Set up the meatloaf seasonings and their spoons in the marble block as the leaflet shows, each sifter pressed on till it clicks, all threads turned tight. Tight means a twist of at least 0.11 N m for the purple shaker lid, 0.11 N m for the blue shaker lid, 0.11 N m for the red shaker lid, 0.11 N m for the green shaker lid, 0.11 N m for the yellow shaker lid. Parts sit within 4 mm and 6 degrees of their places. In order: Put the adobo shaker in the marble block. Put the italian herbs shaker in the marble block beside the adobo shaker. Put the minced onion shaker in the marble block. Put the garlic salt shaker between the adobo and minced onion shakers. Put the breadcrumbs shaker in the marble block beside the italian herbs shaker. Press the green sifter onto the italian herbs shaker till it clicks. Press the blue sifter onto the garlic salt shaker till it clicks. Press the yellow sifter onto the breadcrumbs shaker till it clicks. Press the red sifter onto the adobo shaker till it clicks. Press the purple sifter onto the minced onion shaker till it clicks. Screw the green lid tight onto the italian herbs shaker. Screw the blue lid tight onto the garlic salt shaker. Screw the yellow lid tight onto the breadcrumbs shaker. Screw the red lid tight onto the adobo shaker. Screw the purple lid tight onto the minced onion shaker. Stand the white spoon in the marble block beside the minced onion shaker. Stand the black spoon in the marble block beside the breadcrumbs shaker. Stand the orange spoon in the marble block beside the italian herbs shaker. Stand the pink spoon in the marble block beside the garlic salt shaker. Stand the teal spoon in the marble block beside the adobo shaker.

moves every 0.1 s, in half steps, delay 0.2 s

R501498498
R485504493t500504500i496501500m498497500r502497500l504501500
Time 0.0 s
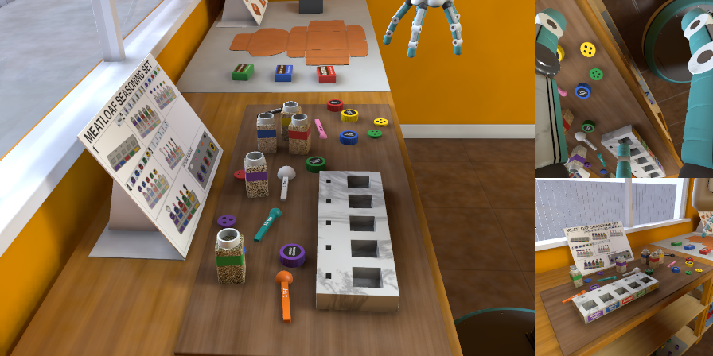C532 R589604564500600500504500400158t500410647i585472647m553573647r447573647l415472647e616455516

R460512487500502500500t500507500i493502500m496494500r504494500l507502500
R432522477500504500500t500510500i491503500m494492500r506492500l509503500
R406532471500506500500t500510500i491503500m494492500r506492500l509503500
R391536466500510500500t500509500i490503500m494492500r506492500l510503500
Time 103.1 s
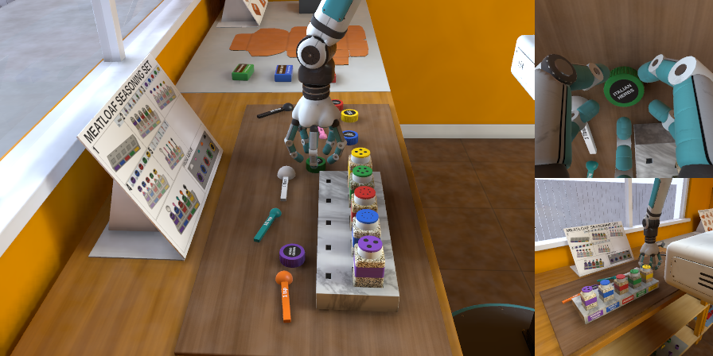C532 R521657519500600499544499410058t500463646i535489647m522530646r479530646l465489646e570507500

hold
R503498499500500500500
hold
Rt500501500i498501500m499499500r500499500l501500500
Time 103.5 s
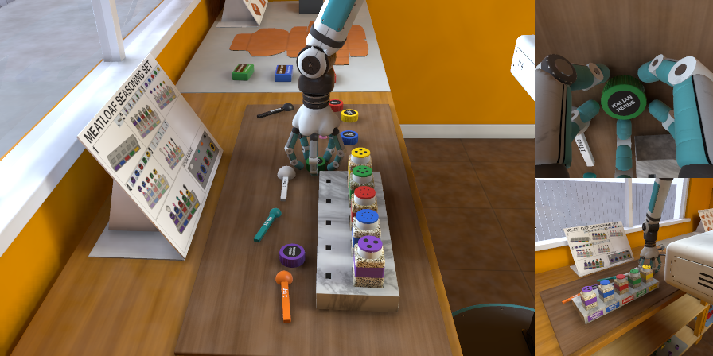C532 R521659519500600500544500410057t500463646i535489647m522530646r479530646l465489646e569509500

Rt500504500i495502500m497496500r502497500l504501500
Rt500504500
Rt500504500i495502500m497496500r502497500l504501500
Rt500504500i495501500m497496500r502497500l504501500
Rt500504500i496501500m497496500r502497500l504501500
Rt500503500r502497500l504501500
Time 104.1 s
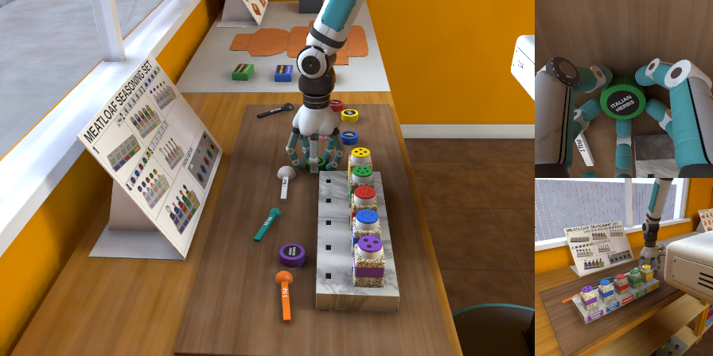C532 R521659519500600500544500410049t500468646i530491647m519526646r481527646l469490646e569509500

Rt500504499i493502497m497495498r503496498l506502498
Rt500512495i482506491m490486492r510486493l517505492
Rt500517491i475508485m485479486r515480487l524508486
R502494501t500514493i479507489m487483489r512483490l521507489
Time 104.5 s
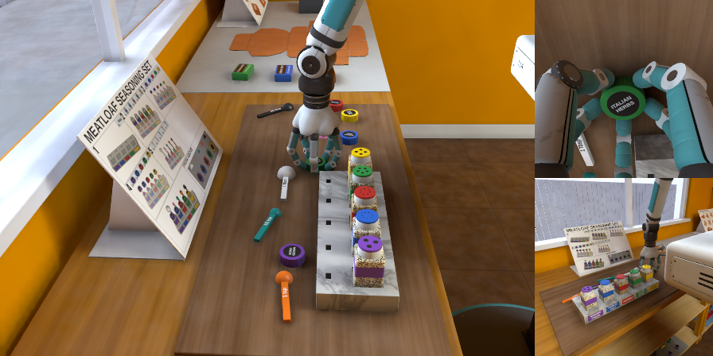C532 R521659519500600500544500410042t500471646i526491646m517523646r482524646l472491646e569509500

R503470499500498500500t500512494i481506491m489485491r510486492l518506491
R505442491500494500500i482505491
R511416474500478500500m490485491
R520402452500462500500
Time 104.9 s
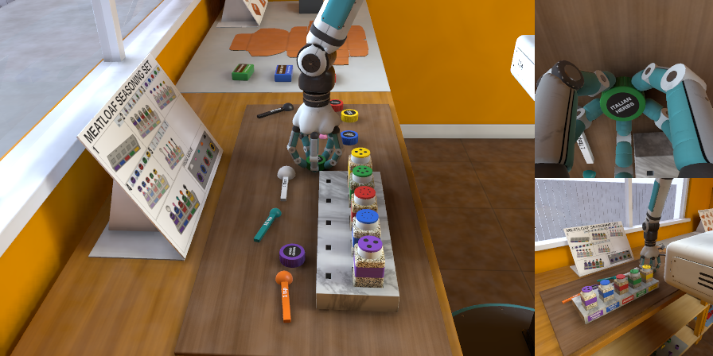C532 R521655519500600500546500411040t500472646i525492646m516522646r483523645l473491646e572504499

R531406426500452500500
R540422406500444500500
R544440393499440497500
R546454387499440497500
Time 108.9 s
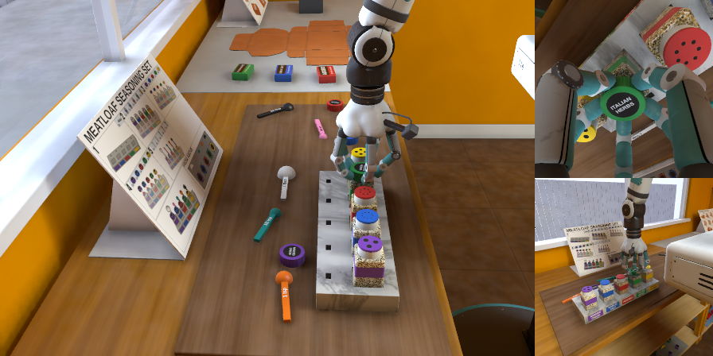C532 R539635470500600500409500541040t500472645i525492646m516522645r483523645l473491645e587483471

R504502501500604500500
R506502502500604500500
R506502502500604500500
R504502501500604500500
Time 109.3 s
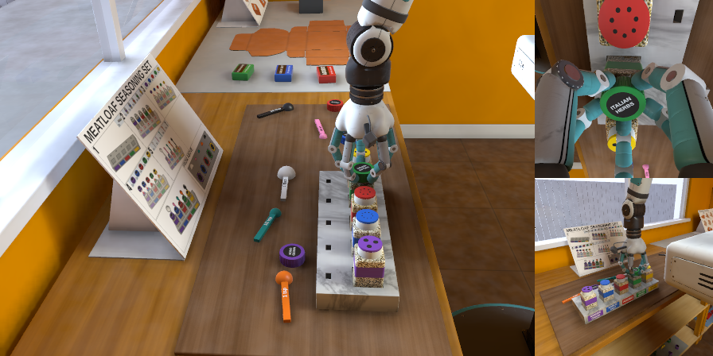C532 R539636470500600500465500593040t500472645i525492646m516522645r483523645l473491645e587483471

R504502501500604500500
R504502501500604500500
R504502501500604500500
R504502501500604500500
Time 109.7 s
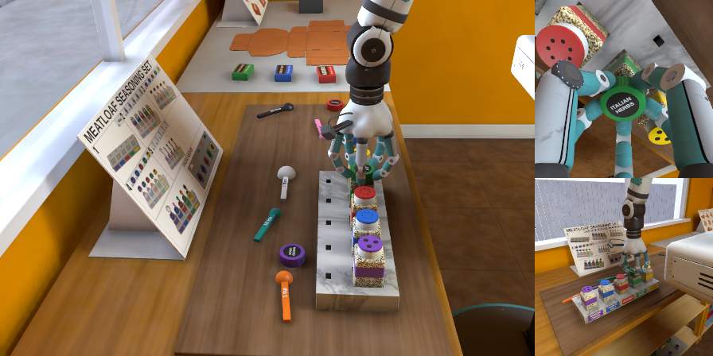C532 R539636470500600500541500591040t500472645i525492646m516522645r483523645l473491645e587483471

R504502501500604500500
R504502501500598500500
R504502501500562500500
R502502501500522500500
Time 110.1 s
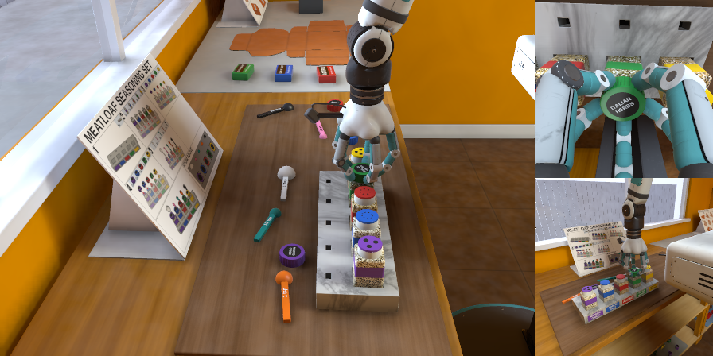C532 R539636470500600500593500536040t500472645i525492646m516522645r483523645l473491645e587483471

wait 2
Rt500507497i490503496m495492496r505492496l510503496
Rt500501500i499500500m500499500r500499500l501500500
Rt500499500i501500500m500501500r500501500l499500500
hold
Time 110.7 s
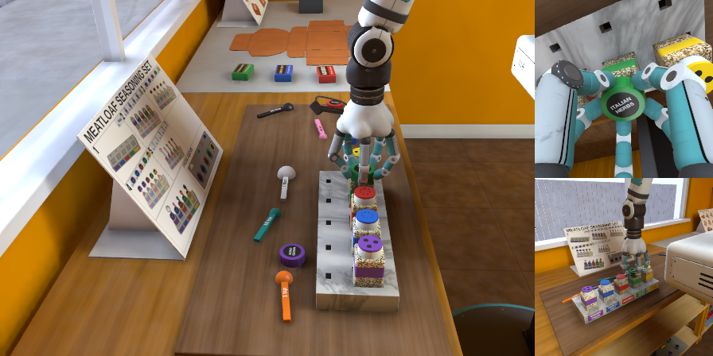C532 R539636470500600500598500519042t500471646i527491646m517523646r483524646l472491646e587483471

Rt500499500m500500499r499500500l499500500
Rt500499500i501499500m501500500r499500500
Rt500496500i504498500m502503500r497503500l496498500
Rt500496500m503503500
Rm502503500l498499500
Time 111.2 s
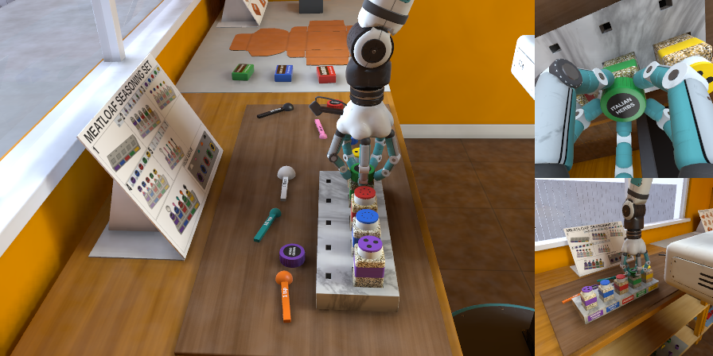C532 R539636470500600500598500519045t500470646i528491646m518524646r482525646l471491646e587483471

R504498501i503499500l499500500
R504498501500476500500t500499500i503499500m501502500l499500500
R502498501500436500500t500498501m501502501r499501501l498500501
R501498503500408500500
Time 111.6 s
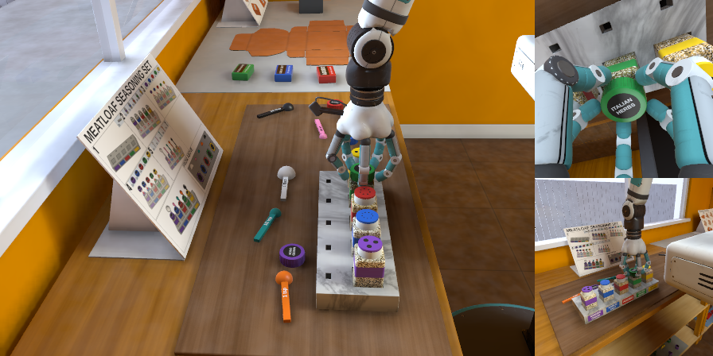C532 R540636470500600500598500521052t500466646i532489646m520527646r480528646l468489646e587483471

R501498503500398500500
R501498503500398500500r500501500
R502496501498398499500
R502496501498398499500
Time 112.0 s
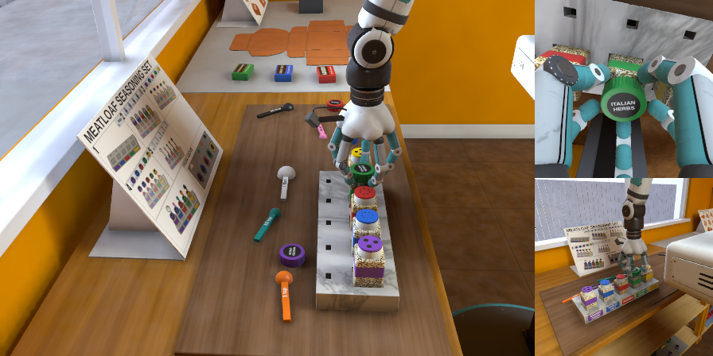C532 R540636470500600500562500579055t500464647i534489646m521529647r479529647l466489647e587483471

R501498503499398502500
R503498503499396502500
R503498503500396500500
R502498501500398500500
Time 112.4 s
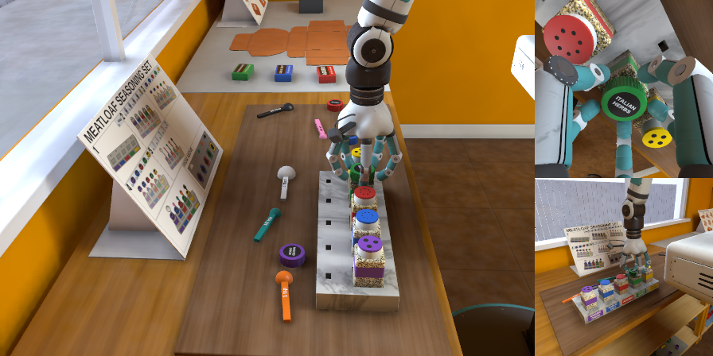C532 R540636470500600500488500599056t500464647i534489646m521529647r479529646l466489647e587483471

R502498501500398500500
R502498501500398500500
R501498503500398500500
R501498503500400500500
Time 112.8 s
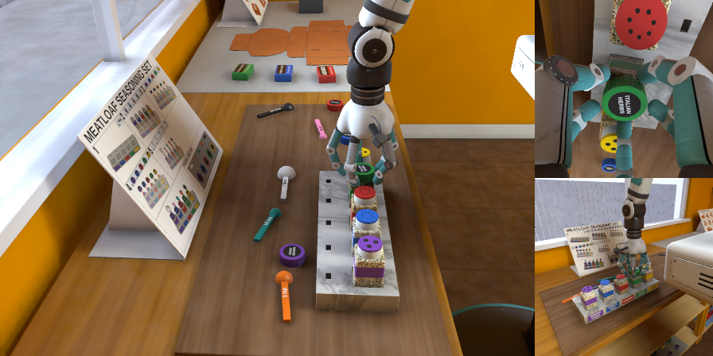C532 R540636470500600500422500562056t500464647i534489646m521529647r479529646l466489647e587483471

R501498503500432500500
hold
R502498501500496500500
hold
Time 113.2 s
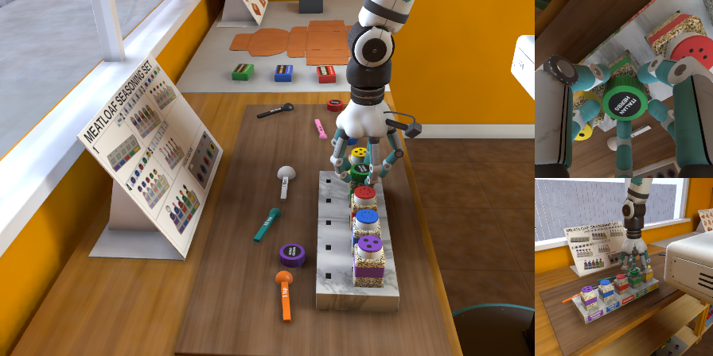C532 R540636470500600500400500508056t500464647i534489646m521529647r479529646l466489647e587483471

Rt500502500m499499500r500499500l501500500
Rt500505500i497501500m497496500r502497500l505501500
Rt500506500i496501500r503496500
Rt500506500m497496500l505502500
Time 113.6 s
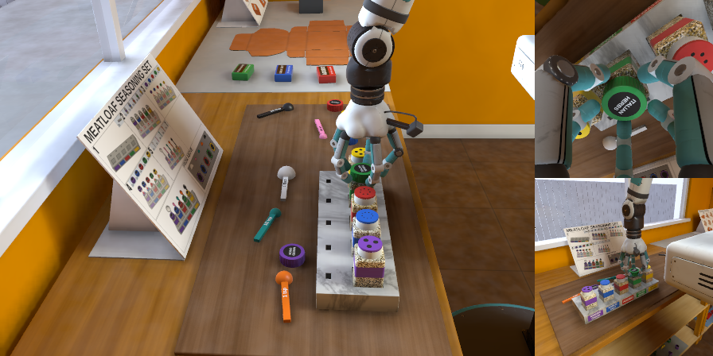C532 R540636470500600500400500507054t500465647i534489646m521529647r479529646l466489647e587483471

Rt500505500i496501500m497496500r503496500l505502500
Ri496502500m498496500r503496500
Rt500500499m500499500
Rt500503499i499501500m498497499r501498499l503501499
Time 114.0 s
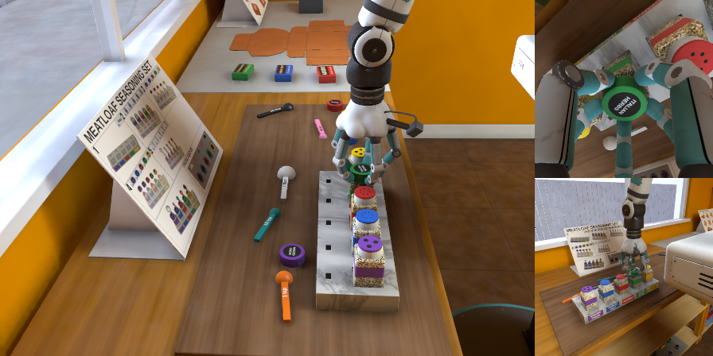C532 R540636470500600500400500507044t500471647i529490646m518525647r482525647l472491647e587483471

Rt500507497i495502498m495493497r504495497l508502497
Rt500511496i491503495m492490494r506491495l512504494
R501498503500502500500i489503495m491489494r507490495l513504494
R501498503500536500500i490503496
R502498501500576500500i491503496
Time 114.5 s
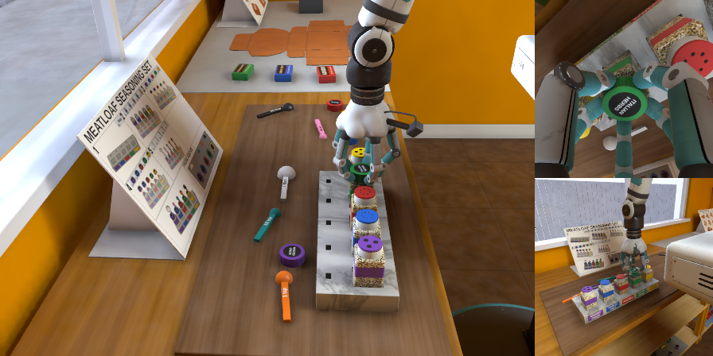C532 R540636470500600500400500508041t500473647i527491645m517523647r483523646l474491646e587483471

R502498501499598502500
R501498503499602502500
R501498503500602500500
R502498501500602500500
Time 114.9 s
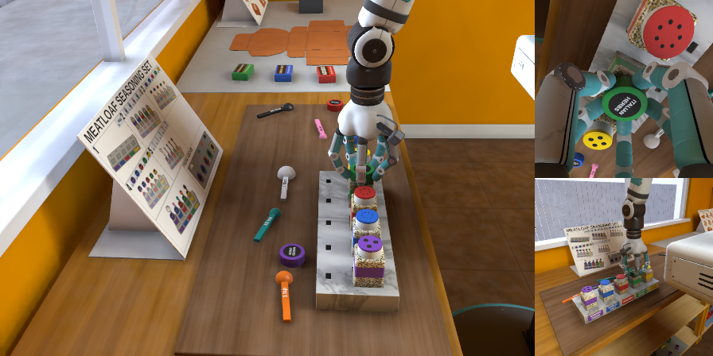C532 R540636470500600500427500568041t500473647i527491645m517523647r483523646l474491646e587483471

R502498501500604500500
R503498503500604500500
R503498503499602502500
R503498503499602502500
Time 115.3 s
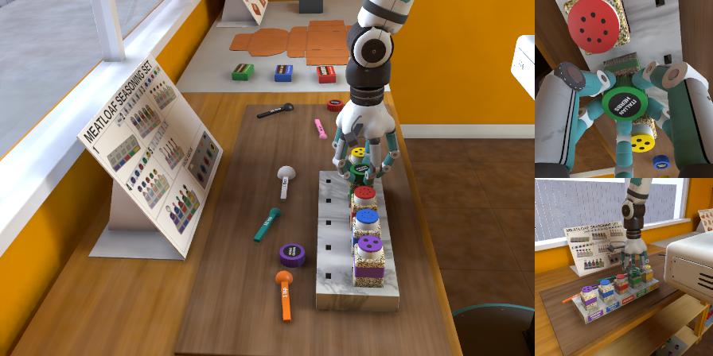C532 R540636470500600500497500600041t500473647i527491645m517523647r483523646l474491646e587483471

R501498503500602500500
R502498501500602500500
R502498501500604500500
R503498503500604500500i493510496m486494494r501487495l513498495
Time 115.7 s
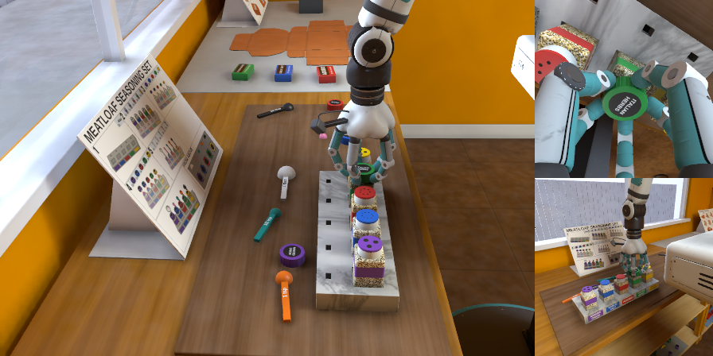C532 R539636470500600500567500574041t500473647i526487645m520521646r487525646l473495646e587483471

R503498503500596500500i495511497m482498495r497484496l515492495
R502498501500558500500i495512497m484499496r497486496l516488495
hold
R501500503500506500500i493510496r496486496
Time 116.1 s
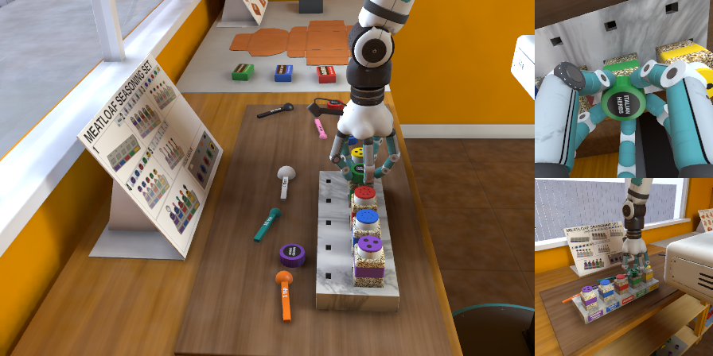C532 R540636470500600500598500521040t500471647i527489646m518521646r488525646l473496646e587483471

Rm487495495r501490496l514493495
Rt500508497i494505498m492495497r501493498l510497497
Rt500502499i498502499m497499499r501499499l503499499
Rt500499500i501500500m501500500r501501500l500499500
Rm500501500r500501500l499499500
Rt500499500i501500500m500501500r500501500
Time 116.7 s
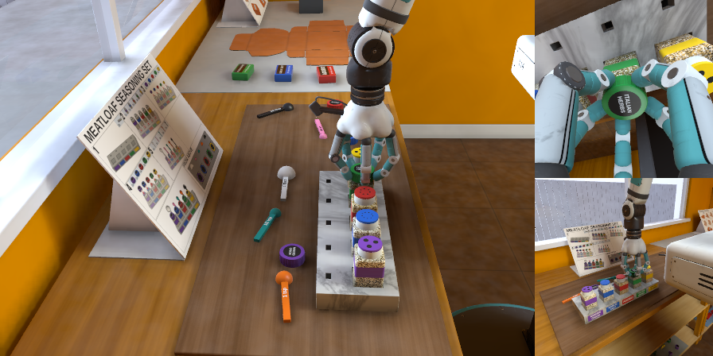C532 R540636470500600500598500520042t500471647i527488646m518523647r483522646l473495646e587483471

Ri501500500m500501500r499501500l499499500
Rt500497500i503499500m502503500r498503500l497498500
Rt500492499i507499500m503506500r496506500l493495500
Rt500493499l493494500
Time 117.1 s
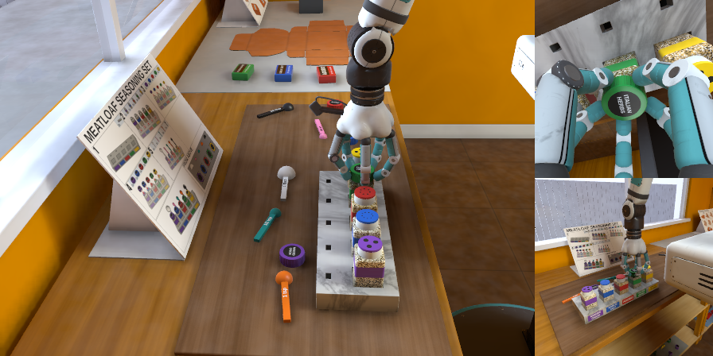C532 R540636470500600500598500519045t500469647i529488646m519524647r482524646l471495647e587483471

Rt500496500i505501501l496496500
Ri501501501
Rt500501500r499501501
R503492503
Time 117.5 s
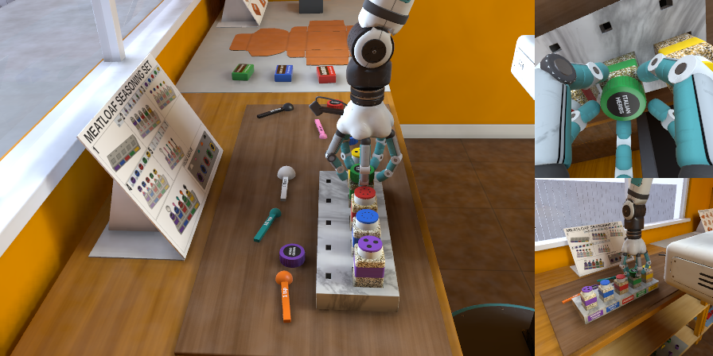C532 R540636470500600500598500519058t500462647i536488647m522529647r479529646l465489647e587483471

R503468511500494500500
R502448524500484500500
R504450552500458500500
R506464578500434500500
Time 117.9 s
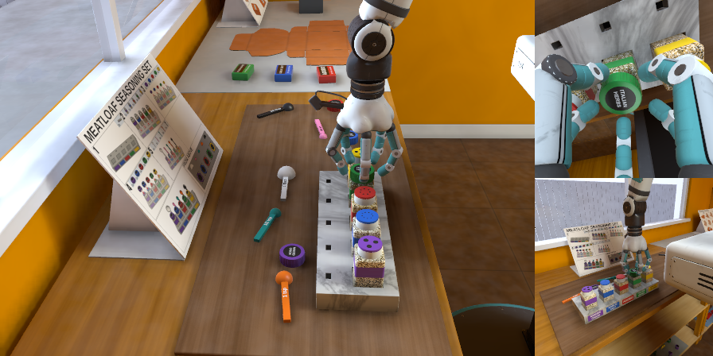C532 R540630473500600500597500524058t500463647i535488647m522530647r478530647l465489647e592480472

R505482586500424500500
R506498582500422500500
R506508578500420500500
R504512575502418501500
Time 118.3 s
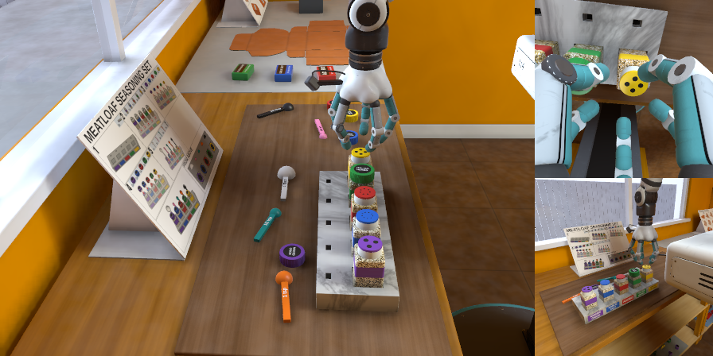C532 R541626490500600499571501571058t500463647i535488647m522530647r478530647l465489647e596478480

R505514573502418501500
R506516571502418501500
R506514571502416501500
R506514570500416500500
